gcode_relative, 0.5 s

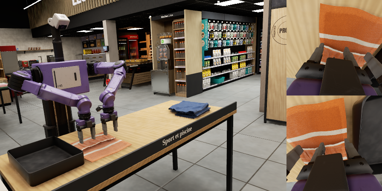R 510 -112 885, 0 0 -100, -2 -100 0, 66. L 519 44 885, 0 0 -100, -2 -100 0, 66. Base. Camera 1599 -706 1361, -70 68 -20, 71 71 -7

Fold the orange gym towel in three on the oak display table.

T1 G91 G1 X5.7 Y-1.1 Z-0.4 A0.0 B0.0 C4.8 S64.0
T2 G91 G1 X6.2 Y2.2 Z0.4 A0.0 B0.0 C-4.8 S64.9
